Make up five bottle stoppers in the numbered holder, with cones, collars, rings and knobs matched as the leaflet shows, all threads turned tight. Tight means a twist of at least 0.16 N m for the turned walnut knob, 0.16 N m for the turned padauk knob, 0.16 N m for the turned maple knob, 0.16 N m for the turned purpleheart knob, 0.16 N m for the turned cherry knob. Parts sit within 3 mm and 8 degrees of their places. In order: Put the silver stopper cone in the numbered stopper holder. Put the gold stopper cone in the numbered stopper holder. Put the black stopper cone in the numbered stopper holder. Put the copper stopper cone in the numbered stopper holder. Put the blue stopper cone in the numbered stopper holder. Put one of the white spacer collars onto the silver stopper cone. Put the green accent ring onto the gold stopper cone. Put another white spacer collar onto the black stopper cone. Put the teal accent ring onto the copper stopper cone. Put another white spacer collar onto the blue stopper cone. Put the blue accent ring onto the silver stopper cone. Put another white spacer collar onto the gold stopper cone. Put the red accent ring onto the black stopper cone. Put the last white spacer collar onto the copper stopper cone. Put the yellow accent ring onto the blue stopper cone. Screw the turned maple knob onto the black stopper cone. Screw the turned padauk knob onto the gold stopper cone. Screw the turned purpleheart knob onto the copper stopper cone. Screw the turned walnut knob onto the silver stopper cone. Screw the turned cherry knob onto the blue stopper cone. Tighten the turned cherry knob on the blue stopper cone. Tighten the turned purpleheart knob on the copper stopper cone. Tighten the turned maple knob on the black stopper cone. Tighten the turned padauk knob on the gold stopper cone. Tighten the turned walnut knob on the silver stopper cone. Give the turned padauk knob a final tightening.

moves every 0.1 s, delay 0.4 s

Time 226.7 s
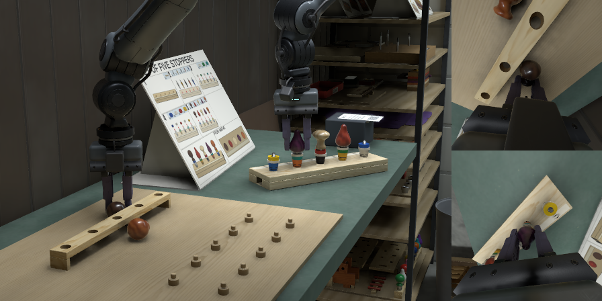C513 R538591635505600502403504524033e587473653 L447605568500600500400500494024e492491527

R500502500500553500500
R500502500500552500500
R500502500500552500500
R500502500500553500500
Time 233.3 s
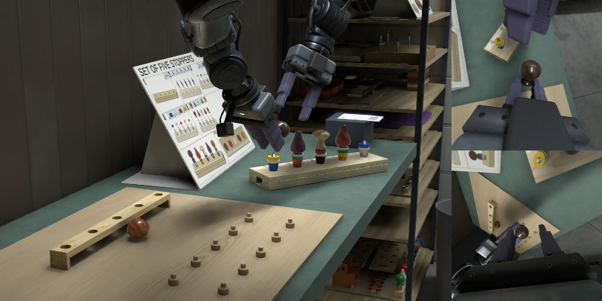C513 R531564601462583460583550525049e611474671 L522578588543578546573500431024e492498487

R500499497502494505500
hold
hold
hold
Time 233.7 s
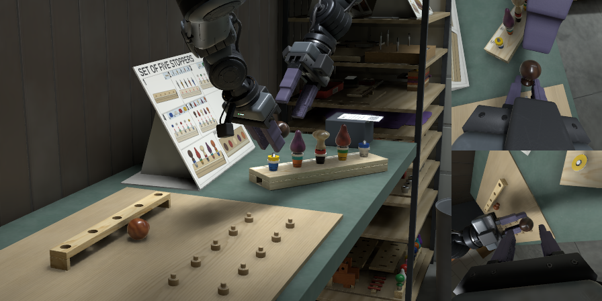C513 R530562597457579455557562554049e611473672 L522578588543578546573500431024e492498486

R498506497500501501500
R495511495499502502500
R494513493499501502500
R493513493
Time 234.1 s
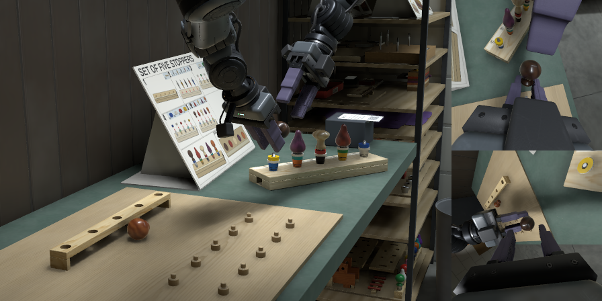C513 R530562597457578455554563556049e612473672 L522578588543578545572500431024e492498486

R493512493
R493512493e489505493
R494511494e491505494
R495508495
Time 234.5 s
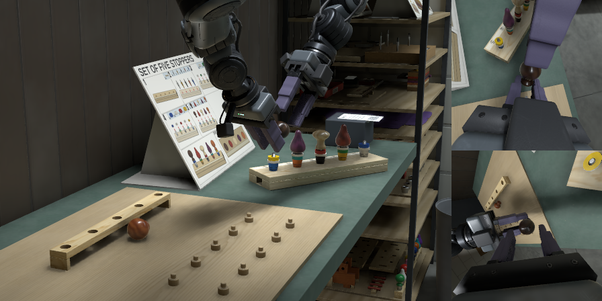C513 R528566594454576454553564555049e610477671 L522578588543578545572500431024e492498486

R497504497
R499502499
hold
R500500500500500500460
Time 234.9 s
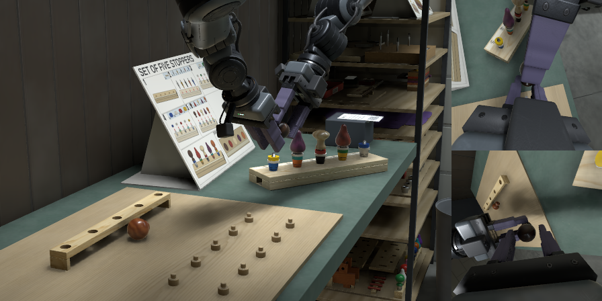C513 R525571591454576454553565555049e606480668 L521578588543578545572500431024e492498486

R500500500500500500460
R500500500500500500460
hold
R500500500500500500460
hold
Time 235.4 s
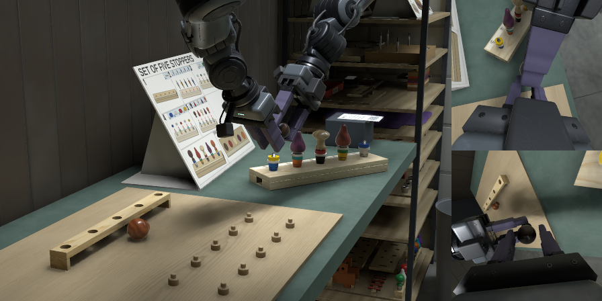C513 R524572591454576455553565555049e605481667 L522578588543578545572500431024e492498486

hold
hold
hold
hold
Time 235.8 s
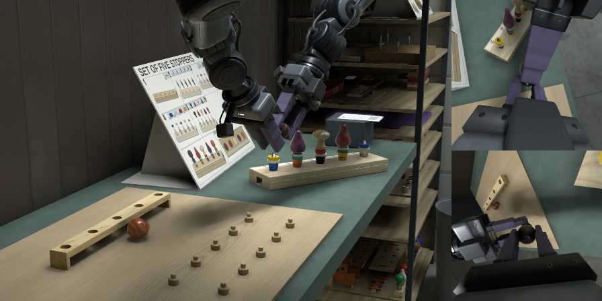C513 R524572591454576455553565555035e605481667 L522578588543578545572500431024e492498486

hold
hold
L500500500500500500533
hold
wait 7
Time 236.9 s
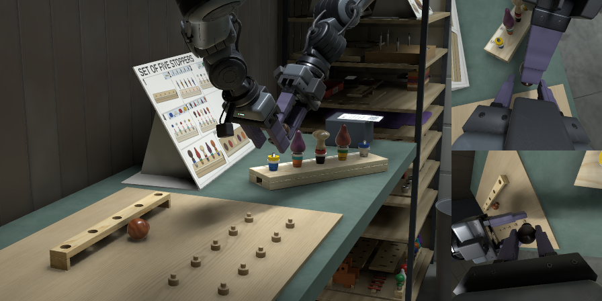C513 R524572591454576455553565555035e605481667 L522578588543578545572500431057e492498486

hold
R504493504 L496493496
R510486510501499501500 L491485490
R515485517506494503500 L482482483500502502500
R520488523511486504500 L475485477499505505503
R523493527516479505500e511471508 L467496471498510511500
R524498529520473507500e508470506 L461508468498516516500
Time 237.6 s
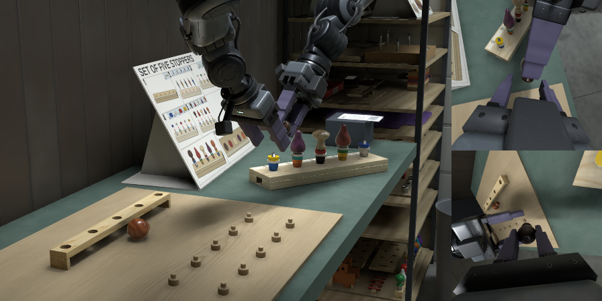C513 R526570592454576455553565555035e606481668 L520576587543578545572500431057e492498486

R525501530521470507500e510477505 L460515466497518517500
R525502530520470506500e515485507 L460517466496518517500
R525502530519469505500e518492508 L460517466495519517500
R525501530518468504500e516491506 L459516466494519516500
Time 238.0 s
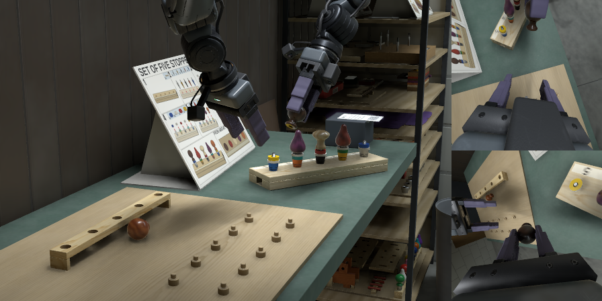C513 R535565603459582460531554578035e612471672 L508572576538584540564508423060e491491479

R525502530518468504500e515492505 L459516467494519514500
R525503530517467503500e515495505 L460516467493520514500
R525503530516466502500e514498504 L460516467492520513500
R524504531515466501500e514500504 L460515468492520512500
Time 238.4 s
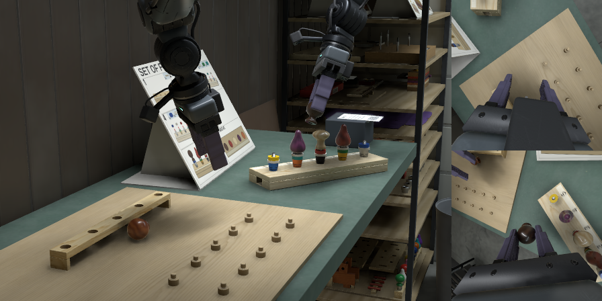C513 R546566616468589468485528595035e619464675 L490580561524594525535516408060e491486477

R525504531514466500500e513500503 L464514470492519511500
R525505530513466499500e512499503 L470514475492516509500
R526505530512465498500e512500503 L482515485495509505500
R525506530511465497500e512505503 L492514494499503502500
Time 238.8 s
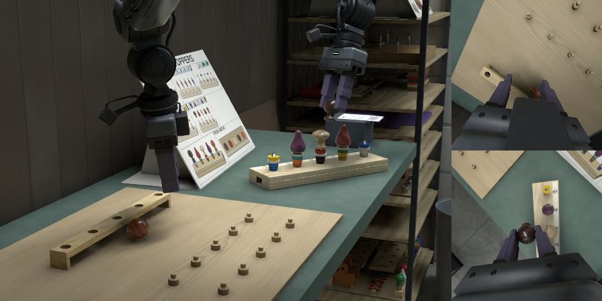C513 R558567630478595478438504579035e626461677 L471587546510599510503509400060e490485479

R525506530510464496500e511502503 L498509498
R525507530510465496500 L499503500500500501500
R521509526508469496500
R517512520506474496500 L501500500
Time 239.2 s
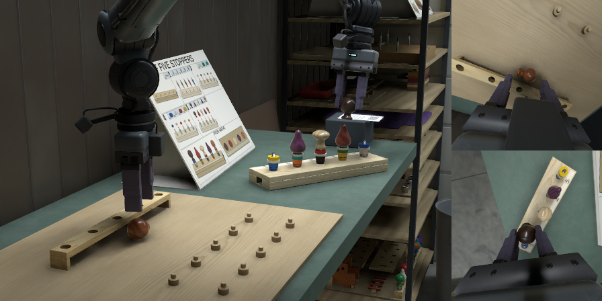C513 R569569643489599488407494536035e632461679 L461593537501600500484500401060e489485481

R510515512503485497500
R504515505501495499500
R501510501
hold
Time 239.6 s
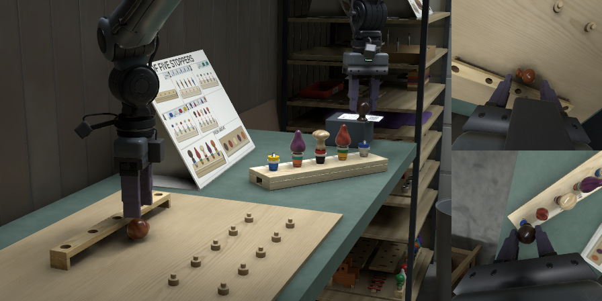C513 R579573655499600498401498486035e636461680 L460595537500600500483500401060e489486482

hold
hold
R500507499 L500507500
R499514500 L499514501
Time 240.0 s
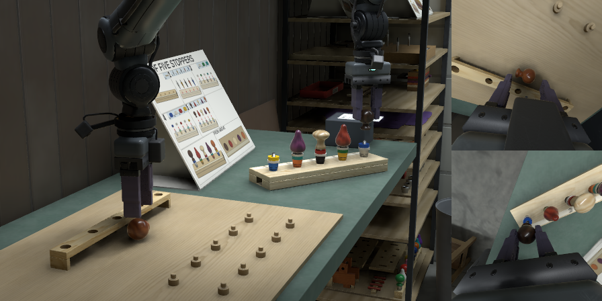C513 R581578657500600500403500477035e634463680 L460595537500600500483500401060e489486482

R499515500 L500518501
R499512500 L500519501
R500511500 L500517500
R500509500 L501514500
R500505500 L500507500
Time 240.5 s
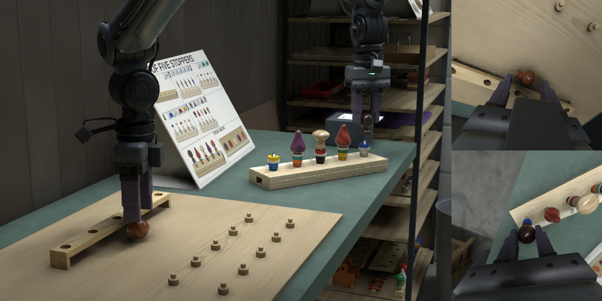C513 R581582657500600500403500478035e633465679 L460598537500600500483500401060e489487483

hold
hold
L500500499500499500460
L500500499500499500460
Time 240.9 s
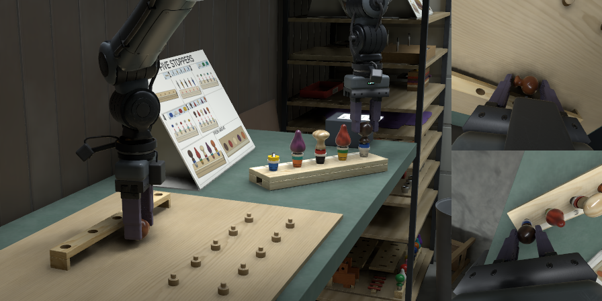C513 R581586657500600500403500478035e632468679 L460605537500600500483500401060e490491486

L500500499499500500460
hold
hold
L499500500500500500460
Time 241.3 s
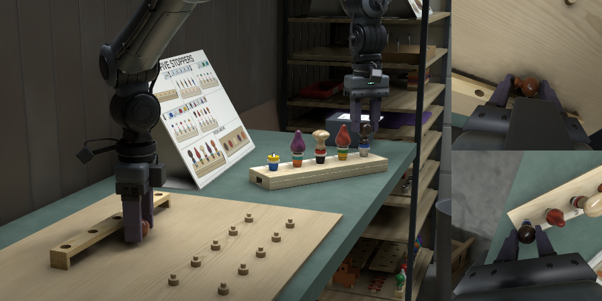C513 R581586658500600500403500478035e632468679 L460606537500600500484500401060e490491486

L499500500500500500490
L500500500500500500490
L501500499500500500490
hold
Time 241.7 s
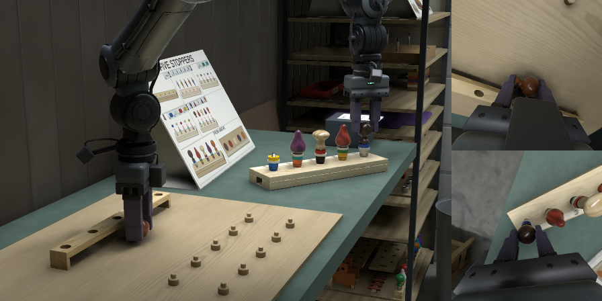C513 R581586658500600500403500478035e632468679 L460606537500600499484499401048e490492487

hold
hold
hold
hold
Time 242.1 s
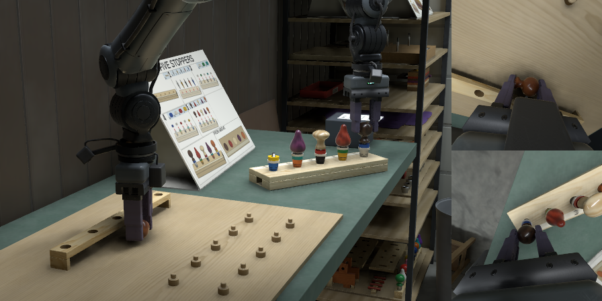C513 R581586658500600500403500478035e632468679 L460606537500600499484499401048e490492487

R500503499500523500500 L505498498
R500503499500545500500 L510497496
R500503499500553500500e512516502 L511499495
R500503499500554501500 L508502495501500500513e500498494
R501503499500553501500 L504502497
R500503499500553500500 L501500499500500500500
R500503500500554500500
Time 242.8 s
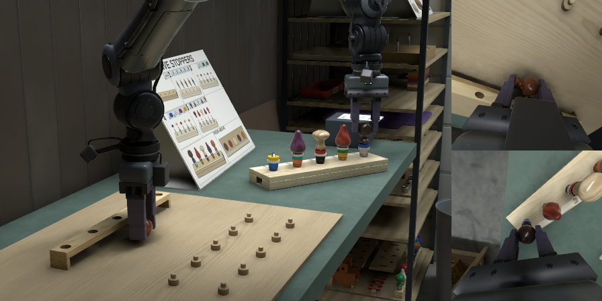C513 R580586657501600500401501511035e633470679 L462605536500600499484499401048e490491485

R500503499500554500500
R500503499500553500500
R501503499500553500500
R501503499500554501500
